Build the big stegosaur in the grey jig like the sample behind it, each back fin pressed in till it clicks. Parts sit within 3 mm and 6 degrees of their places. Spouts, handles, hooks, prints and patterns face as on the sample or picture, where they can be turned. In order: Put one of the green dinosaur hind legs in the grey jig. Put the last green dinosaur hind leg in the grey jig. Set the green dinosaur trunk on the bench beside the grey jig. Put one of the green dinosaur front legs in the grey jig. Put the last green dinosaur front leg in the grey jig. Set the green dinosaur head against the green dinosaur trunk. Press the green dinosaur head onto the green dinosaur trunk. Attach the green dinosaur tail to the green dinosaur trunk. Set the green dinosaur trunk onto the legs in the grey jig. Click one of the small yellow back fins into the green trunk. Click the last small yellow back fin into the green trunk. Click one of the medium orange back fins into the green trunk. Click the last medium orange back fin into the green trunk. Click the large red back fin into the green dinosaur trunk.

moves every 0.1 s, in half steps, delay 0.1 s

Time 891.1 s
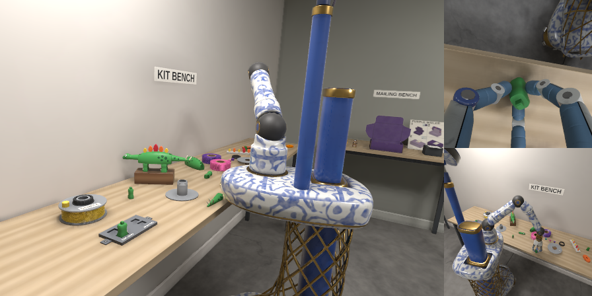C511 R558600628500600500428500431022t500483647i516509647m483511647e540478576

Rt500503498i497498498m503497498
Rt500509495i489494494m511493494
Rt500513495i486492492m516491492
Ri487492493
hold
Rt500511495
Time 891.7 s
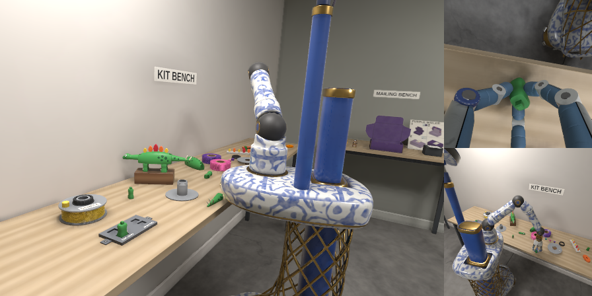C511 R558601628500600500428500431019t500484646i515509646m484510646e540478577

Rm514491493
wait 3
R500478500
R497454499
R490430490500504500500
R478414478500510500500
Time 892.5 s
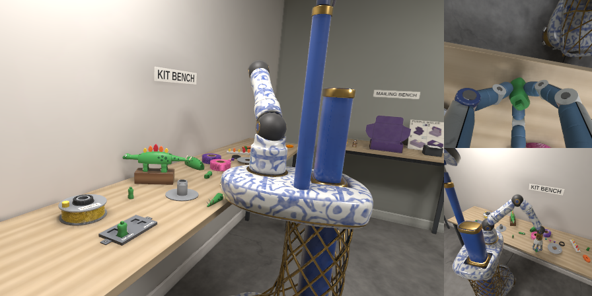C511 R558596628500600500428500431019t500484646i515509646m484510646e539475574

R457414458500516500500t500512494i486492492m515490492
R439426438500522500500t500513494i484491491m517489491
R425446421498530501500t500515492i482489489m519488489
R415462413497534499500t500516492i481489489
R409470407497536499500
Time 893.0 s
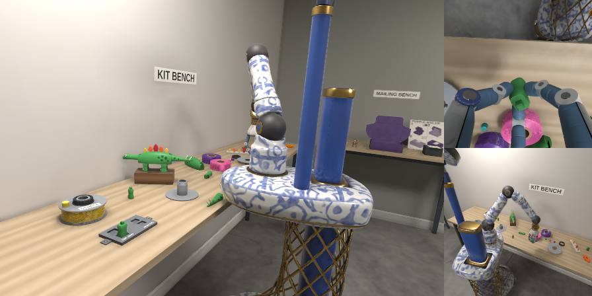C511 R545576615500600501417500445019t500484646i515509646m484510646e533460555

R408474405498536501500
R410476404498536501500
R410476404497536499500
R407478403497536499500
R408480401498536501500
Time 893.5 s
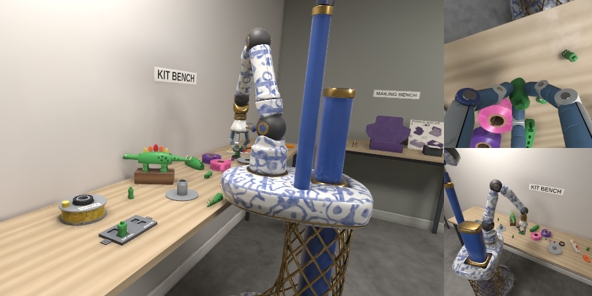C511 R519569587501600501402501478019t500484646i514509646m484510646e533450528

R412482399498538501500
R415486397498538501500
R415490397498538501500
R416492394498538501500
R418494390498538501500
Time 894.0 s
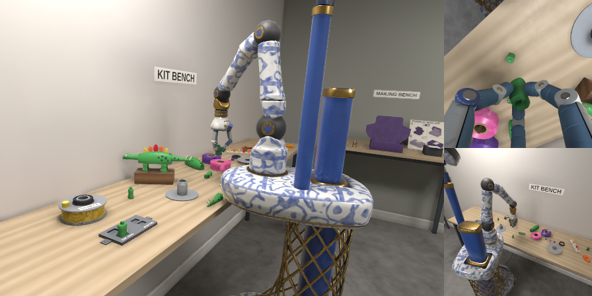C511 R496565561501600501401501512019t500484646i514509646m484510646e538447518

R421496391498538501500
R423500390498538501500
R422502388498538501500
R422502388498538504500
R423502387498538504500
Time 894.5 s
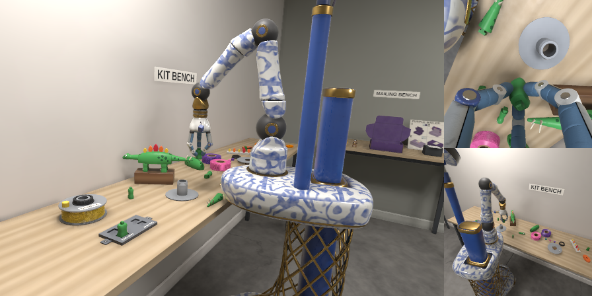C511 R477564535502600501409501542019t500484646i514509646m484510646e534448515

R427506385498538501500
R429510384498538501500
R430514383498538501500
R434516381498540501500
R437520382498540501500
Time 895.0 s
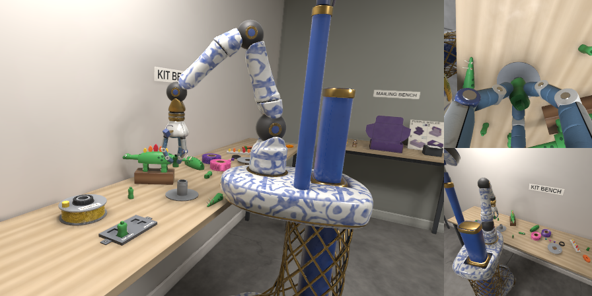C511 R458566505501600501429500571019t500484646i514509646m484510646e519452508

R438524381498538501500
R440526380499538503500
R442528379499538503500
R443528378499538503500
R443528381498538501500
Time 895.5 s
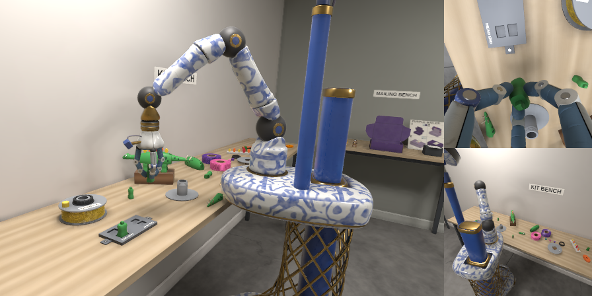C511 R442571474501600501458500591019t500484646i514509646m484510646e503462493

R446532386498536501500
R449538396499532503500
R459546413499528503500
R468554433498522501500
R480560458498514501500
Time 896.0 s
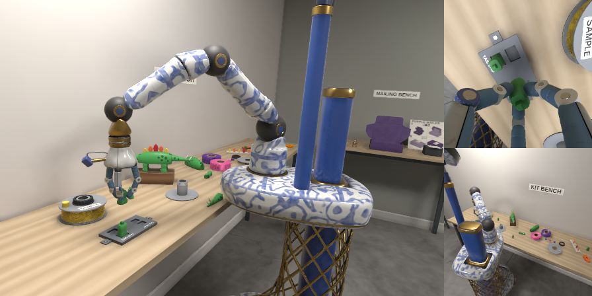C511 R427582444502600501490499600019t500484646i514509646m484510646e490482473

R490560478
R496552493
R500542500t500513494i485490491m517489491
R501524502t500510495i488492493m514491493
R500508500
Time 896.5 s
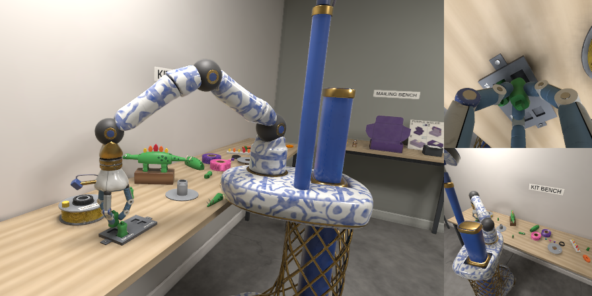C511 R425594440502600501494500600019t500484646i514509646m484510646e487490470

hold
hold
hold
R498502501
R498506501499500503500
R498510501
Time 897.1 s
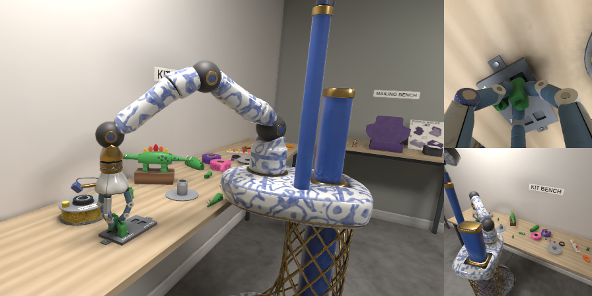C511 R425596440501600500494500600019t500484646i515508646m484510646e486490470

R500508500
R501508502
R501510502
R500510500
R500508500
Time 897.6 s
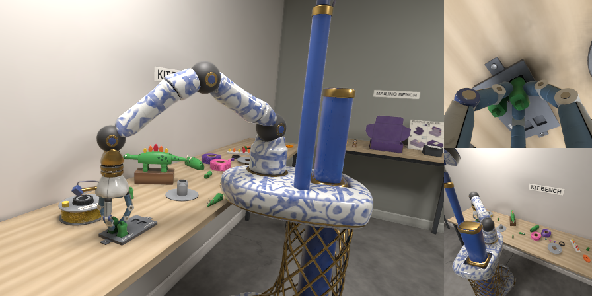C511 R425599440500600500494500600019t500484646i515508646m484510646e486491470

R500508500
R500508500
Rt499512495i486492493m515490492
Rt499513493i484491491m517489490
Rt499515493i483490490m519488489
Rt499516492i482489489m520488488
Rt500499499i499499498m502499498
Rt500495498i504502499m496502499
Rt500495498
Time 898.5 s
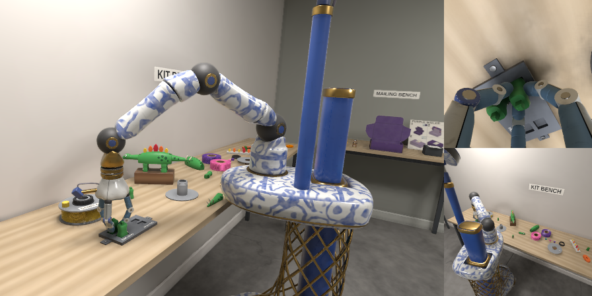C511 R425600440500600500494500600019t500484646i515508646m484510646e485492469

Rt500494498i504503499m496502499
Rt500490501i505504500m494503500
Rt500492502i507504501m494503501
Rt500495503i506503502m496502502
hold
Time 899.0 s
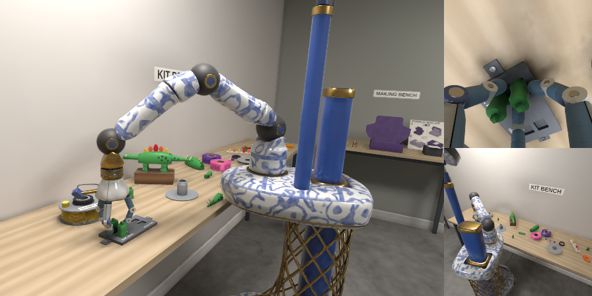C511 R425600440500600500494500600039t500472645i522513645m476514645e485492469

Ri501501501
hold
hold
R500480500t500494500i505503500m495503500
R501456502t500489500i510506500m490505500
R507428512t500484500i515508500m486508500
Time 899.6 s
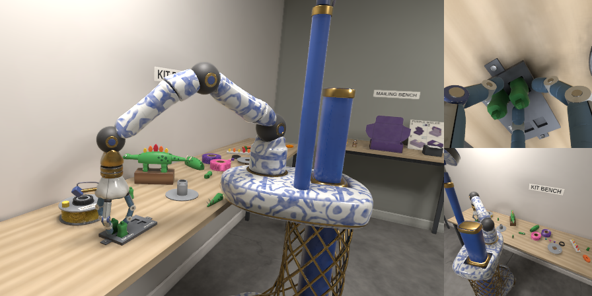C511 R425598440500600500494500600046t500469647i526516646m473516647e486491469

R517414525t500483500i516509500m484509500
R530412548t500484500i515508500m486508500
R544420569501498497500
R554430586
R562438596502498499500i502501500
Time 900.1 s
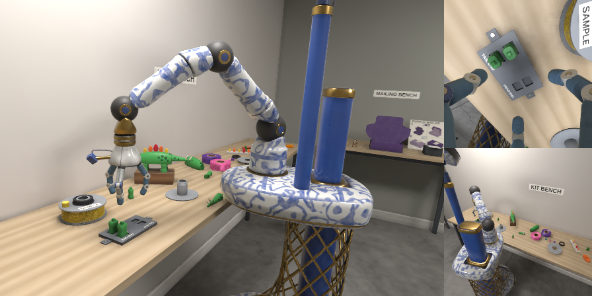C511 R434575454500600499493501600091t500446647i546527646m454526647e498470481

R565442601
R566442603501498497500
R564446606501498497500
R561450610
R557456615502498499500
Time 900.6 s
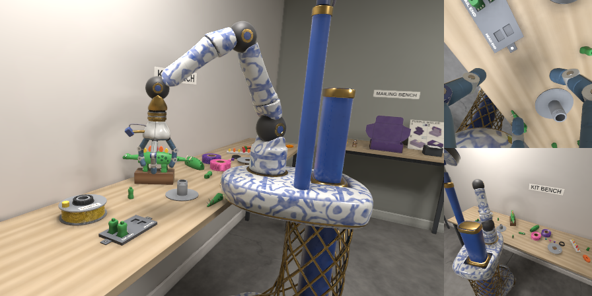C511 R451560482499600499492501600092t500446647i547527647m454527647e518453498

R553462620
R546470624502498496500
R541478627502498496500
R535486630502498499500
R532492632502498499500
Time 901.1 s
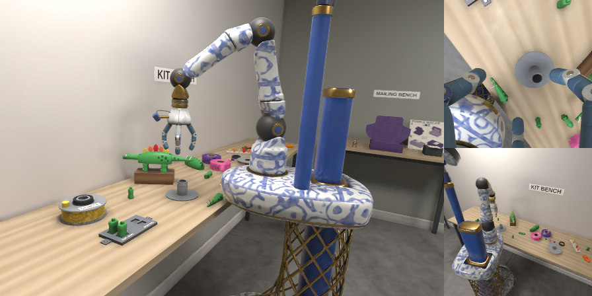C511 R463553511500600499490501599092t500446647i547527647m454527647e531448508

R529498634502498499500
R522502635502496499500
R518506635
R514510637
R510518637503498498500
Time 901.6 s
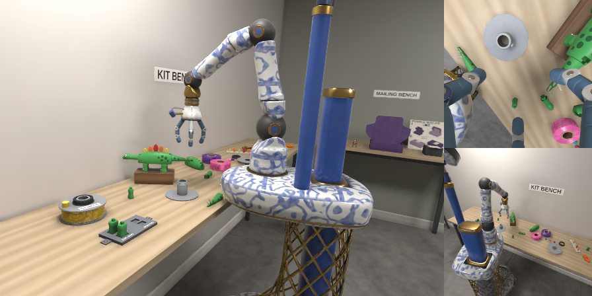C511 R469553546500600499488501599092t500446647i547527647m454527647e532448514

R505524636
R499528634e417530536
R495532635503498501500e414540547
R489538633e420548562
R486542633503498501500
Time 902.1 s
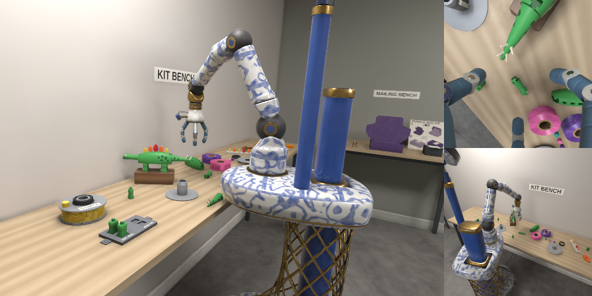C511 R470560581500600499486501599092t500446647i547527647m454527647e513455524

R484544632
R483546630503498501500
R483546627
R484546625501498502500
R484548613
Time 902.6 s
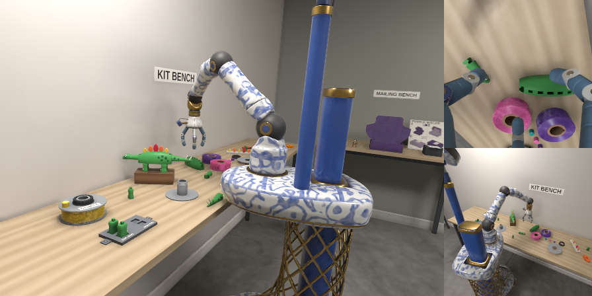C511 R466571614501600499485501599092t500446647i547527647m454527647e497472546

R487550598504498502500
R491550572504498502500
R493552548
R496550525
R498542508
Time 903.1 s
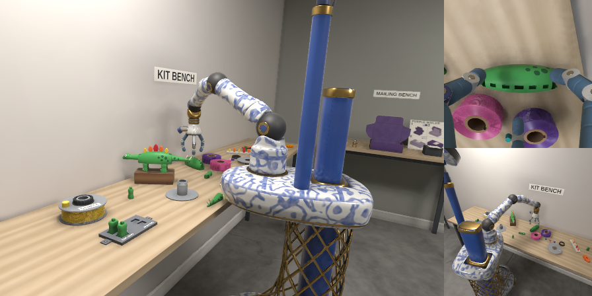C511 R463585634500600499484501599092t500446647i547527647m454527647e494494565

R500524500
hold
hold
hold
R498518501
R498538501
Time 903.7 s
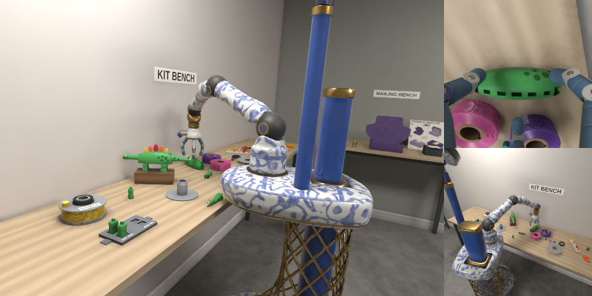C511 R463589635500600500484500599092t500446647i547527647m454527647e493496566

R500552500
R500554500
R500544500
R500530500
hold
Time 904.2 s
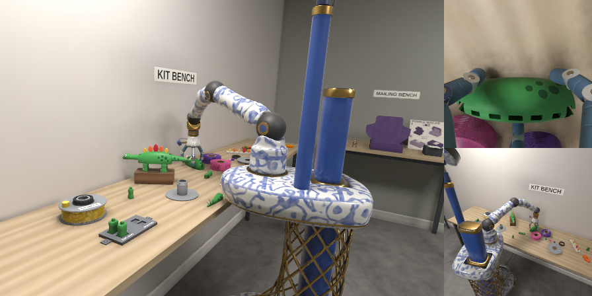C511 R463601635500600500484500599092t500446647i547527647m454527647e492503568

R500504500
hold
hold
Rt500511500i491495500m509495500
Ri489494500m514492500
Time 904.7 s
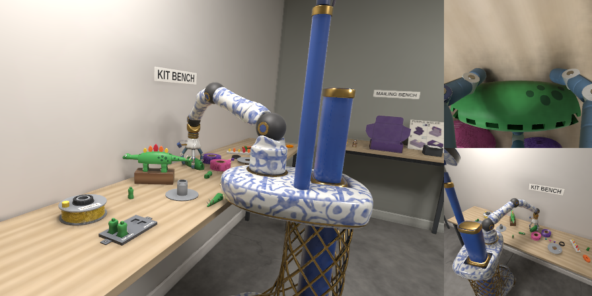C511 R463603635500600500484500599089t500447647i546526647m455526647e492503568

hold
Rm510494499
Rt500503499i494497500m510494499
Rt500506499i492497500m514492498
Rt500507498i489496499m517490496
Rt500509498i486496498m518490495
Rt500510498i484497497m519490495
Rt500511498i482498496
hold
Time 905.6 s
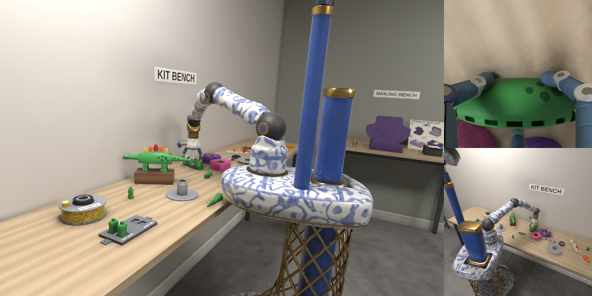C511 R463603635500600500484500599070t500456646i538520647m464521647e492503568

hold
R500480500
R501458497
R500430488
R498410476
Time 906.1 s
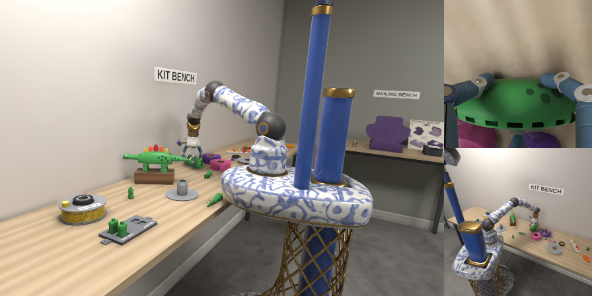C511 R463599635500600500484500599069t500457646i536521647m463521648e492500568

R498404457499498498500
R499408438499496498500e503424438
R497418419500494500500
R497426403500492500500
R498434393499492498500
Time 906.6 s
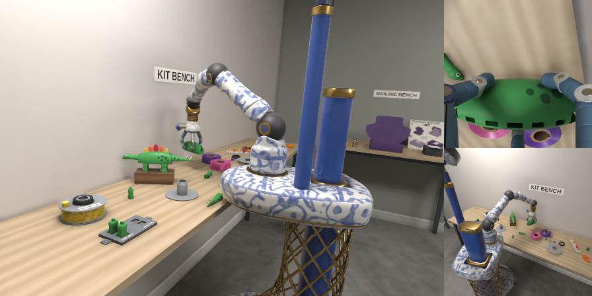C511 R462574619499600501480499598069t500457646i536521647m463521648e495476549

R496438389499492498500
R494442386499492498500
R492446382499492498500
R489452381499492498500
R486458379499492498500
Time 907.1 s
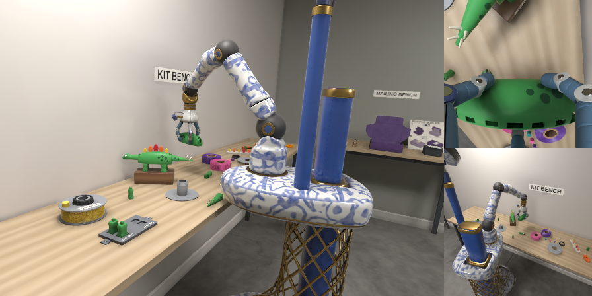C511 R461560592499600501473499596069t500457646i536521647m463521648e503462531

R482466377499492498500
R481474375497492499500
R476482375497490499500
R472490375499490498500
R468498376499492498500
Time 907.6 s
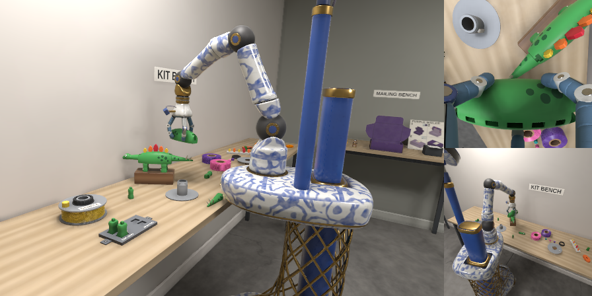C511 R455552556499600501465499594069t500457646i536521647m463521648e517453515

R466506377499492498500
R463516380499490498500
R461526384497490499500
R457534386498490501500
R457540389498492501500
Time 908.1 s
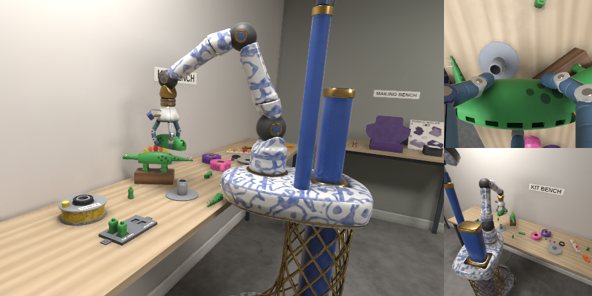C511 R446555527501600501458499591069t500457646i536521647m463521648e514453508

R454546393498492501500
R450554397500490500500
R449558400500490500500
R451560403498492501500
R453558410499492503500
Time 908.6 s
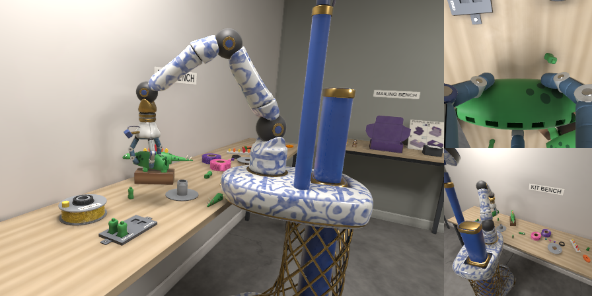C511 R432570495501600502450499587069t500457646i536521647m463521648e498465494

R455554418499494503500
R466540437498494501500
R478524462
R488510484
hold
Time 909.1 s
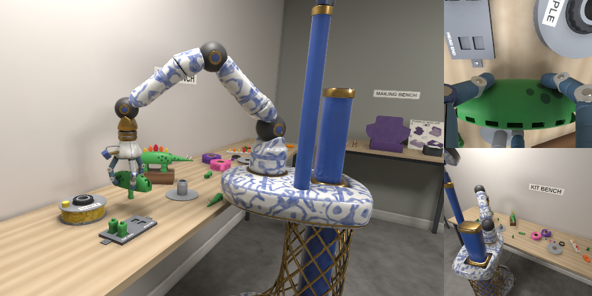C511 R423581479501600501446499584069t500457646i536521647m463521648e490474487

hold
hold
hold
hold
R501496502
hold
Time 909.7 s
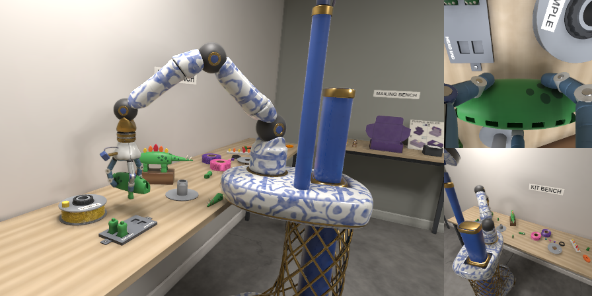C511 R423581478501600501446499584069t500457646i536521647m463521648e490474487

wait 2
B500501500
B500506500
B499512500
B498519500
B498525500
